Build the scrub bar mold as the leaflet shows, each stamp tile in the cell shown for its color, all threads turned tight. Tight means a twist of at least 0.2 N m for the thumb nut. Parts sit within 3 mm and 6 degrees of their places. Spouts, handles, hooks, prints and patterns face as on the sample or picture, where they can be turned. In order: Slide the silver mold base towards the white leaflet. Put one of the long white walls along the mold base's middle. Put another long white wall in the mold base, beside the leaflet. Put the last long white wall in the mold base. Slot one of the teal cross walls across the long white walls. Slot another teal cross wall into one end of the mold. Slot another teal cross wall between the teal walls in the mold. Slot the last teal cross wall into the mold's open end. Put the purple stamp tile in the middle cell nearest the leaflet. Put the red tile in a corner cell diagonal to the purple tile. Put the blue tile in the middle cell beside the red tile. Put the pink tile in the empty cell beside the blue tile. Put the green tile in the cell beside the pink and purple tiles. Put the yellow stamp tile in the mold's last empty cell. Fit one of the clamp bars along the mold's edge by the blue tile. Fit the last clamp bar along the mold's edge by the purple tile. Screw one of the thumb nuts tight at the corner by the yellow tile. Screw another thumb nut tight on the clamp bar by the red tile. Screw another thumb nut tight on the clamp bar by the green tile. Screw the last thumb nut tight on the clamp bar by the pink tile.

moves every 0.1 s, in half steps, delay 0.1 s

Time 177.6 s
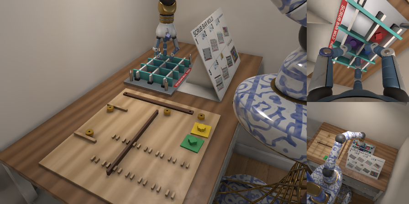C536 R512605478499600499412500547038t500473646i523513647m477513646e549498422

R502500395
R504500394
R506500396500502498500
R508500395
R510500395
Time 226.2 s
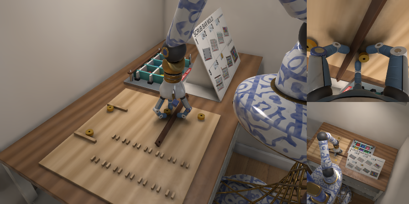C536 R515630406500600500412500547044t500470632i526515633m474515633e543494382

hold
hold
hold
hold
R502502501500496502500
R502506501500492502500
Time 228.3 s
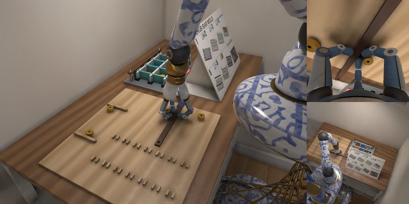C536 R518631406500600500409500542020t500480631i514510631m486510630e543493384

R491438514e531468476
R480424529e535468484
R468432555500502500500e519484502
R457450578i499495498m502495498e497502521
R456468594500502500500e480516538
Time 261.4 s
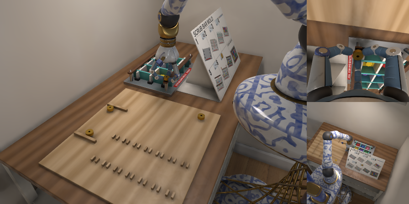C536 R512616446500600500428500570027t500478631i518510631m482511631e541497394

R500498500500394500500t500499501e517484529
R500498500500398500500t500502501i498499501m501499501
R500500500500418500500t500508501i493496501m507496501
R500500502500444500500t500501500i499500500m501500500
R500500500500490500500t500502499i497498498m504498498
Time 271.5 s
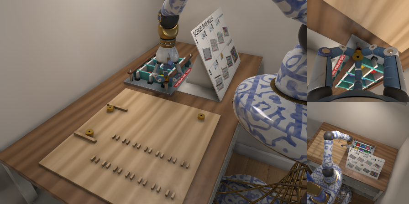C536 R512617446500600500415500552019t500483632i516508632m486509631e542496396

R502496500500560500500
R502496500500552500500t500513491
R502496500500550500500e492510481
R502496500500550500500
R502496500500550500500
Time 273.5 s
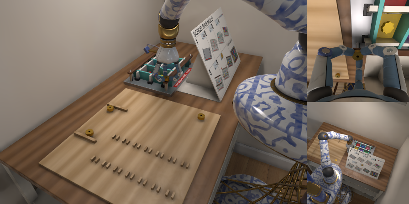C536 R513617446500600500586500551018t500483632i517506631m488511631e533508381

R500496500500526500500
R500496500500518500500i480495486m510482488
R500496500500518500500
R500496500500518500500m509481488
R500496500500518500500
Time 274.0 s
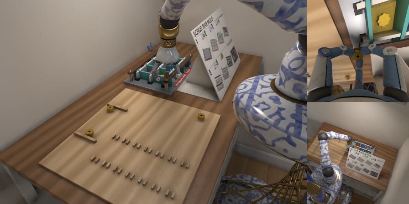C536 R513616446500600500595500531018t500483632i517506631m488512631e533510380

R500500500500500500500
Ri480496487m508480489
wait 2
Ri480497487m508479488
Ri481495487m509481488
Rt500506496i491498495m506491495
Rt500500499i500499500m501500500
Rt500499500i501500500m499500500
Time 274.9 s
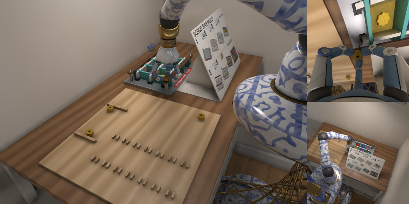C536 R513617446500600500595500531018t500482632i516507631m488511631e533510380

Rt500499500i501500500m498500500
Rt500498500i501501500m497500500
Rt500497500i502502500m497500500
Rt500496500i503502500m496501500
hold
Rt500499500i501501500m497500500
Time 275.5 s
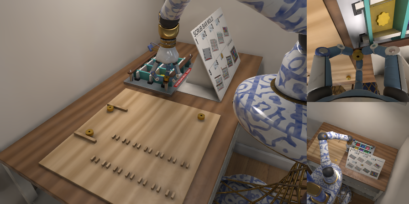C536 R513617446500600500595500530027t500478632i520508632m484514632e532510380

Ri500502500m497499500
hold
Ri500502501m498499501
hold
Rt500499501m499499501
Rt500499500i500501500
R500488500
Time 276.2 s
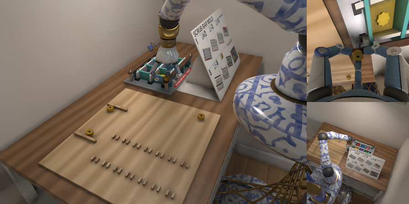C536 R513617446500600500596500530031t500477632i521511633m480513633e532510380

R500468500
R494454499500492500500t500499500i502501500m498501500
R481446498500480500500
R470452497500470500500
R466472496500466500500
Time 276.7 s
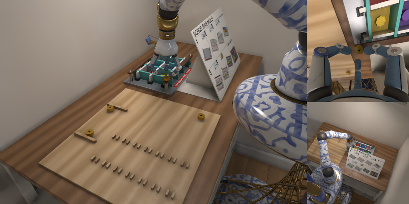C536 R510607446499600500593500537034t500475632i522512633m478513633e535505379

R464486496500464500500e496506501
R464494496500462500500e495508503
R464498494500462500500
R466498494500464500500
R466500494500464502500
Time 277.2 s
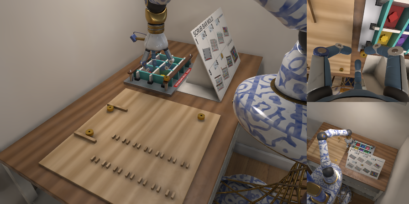C536 R501603444500600500575500566035t500475632i522513633m478513633e535505380

R466500494500464502500
R467498491500462500500
R469498491500462500500
R471500490500464502500
R469500491500464502500
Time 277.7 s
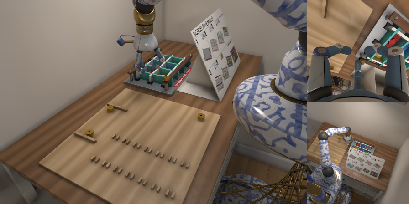C536 R491603442500600500546500589035t500475632i522513633m478513633e534506382

R469500489500462500500e494510501
R471500488500464500500e494512499
R472498486500464502500
R473498488500464502500
R473498488500464500500
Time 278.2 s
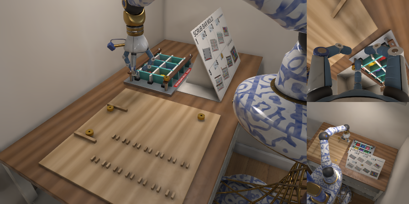C536 R483603439500600500512500599035t500475632i522513633m478513633e533508383

R472500486500462500500
R474500486500462500500
R476500485500464500500
R476500483500464502500
R476500483500464502500
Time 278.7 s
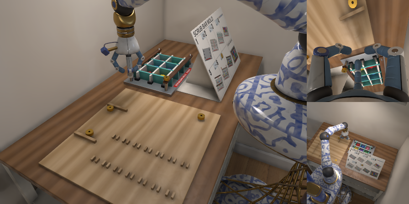C536 R475603435500600500476500597035t500475632i522513633m478513633e532510385

R476498483500462500500
R477498483500462500500
R477498481500464500500
R477500481500464500500
R479500480500464502500e495510495
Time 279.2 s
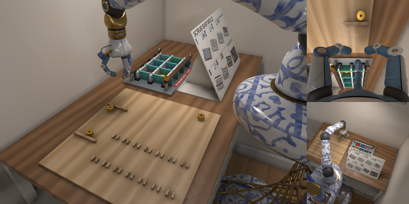C536 R468603430500600500443500582035t500475632i522513633m478513633e531512386

R480500478500464502500
R480500476500464500500
R481500480500464500500
R481498480500462500500
R480498476500462500500
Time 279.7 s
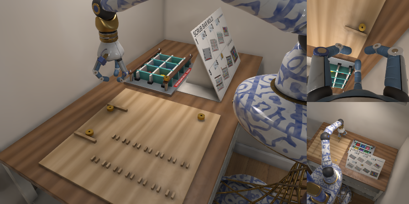C536 R463603424500600500418500557035t500475632i522513633m478513633e530514385

R482500475500464500500
R484500475500464500500
R484500475500464500500
R483500473500464500500
R485500473500464500500
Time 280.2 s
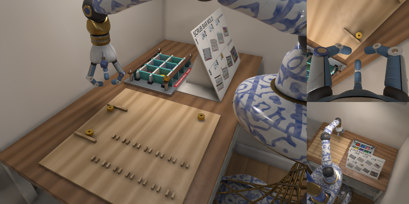C536 R457603417500600500403500525035t500475632i522513633m478513633e529517386

R485498473500462502500
R485498473500462502500
R485498473498464500500
R487500472500464500500
R489500470500464500500
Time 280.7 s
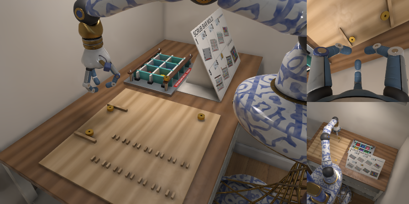C536 R453603409500600500401500489035t500475632i522513633m478513633e528518385

R490500467500462500500
R489500470500462500500e497512486
R488502468500464500500
R490504467500464500500
R492506467500464500500
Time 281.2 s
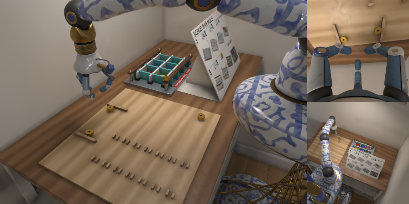C536 R450603400500600500411500454035t500475632i522513633m478513633e528521382

R492508465500464500500
R492514465500464500500
R492520465500462500500
R492530465500462500500
R494540466500464500500
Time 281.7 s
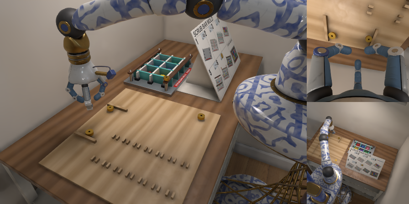C536 R448607390500600500433500426035t500475632i522513633m478513633e526525380

R495552470498472500500
R495560479499480502500
R497554488500488502500
R499536494500494500500
R500518498
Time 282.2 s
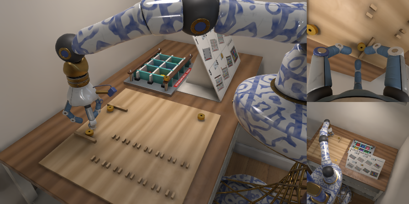C536 R447621384500600500453500412035t500475632i522513633m478513633e525534378

R502508500
hold
R500498500
hold
R500506502
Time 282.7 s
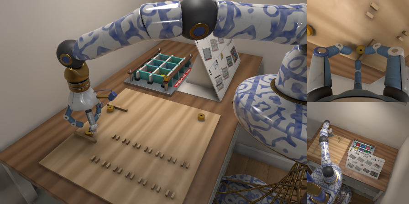C536 R447623383500600500454500411035t500475632i522513633m478513633e524536378

R502516500
R502520500
R502518500
R500514500
R500512500
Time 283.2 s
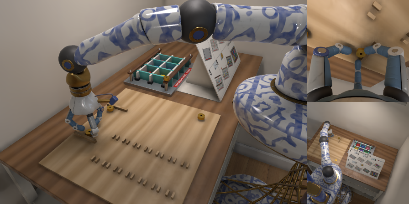C536 R447628383500600500454500411035t500475632i522513633m478513633e524538378

R500512500
R500510500
R500506500
hold
R500502500
Rt500504500i497498500m503498500
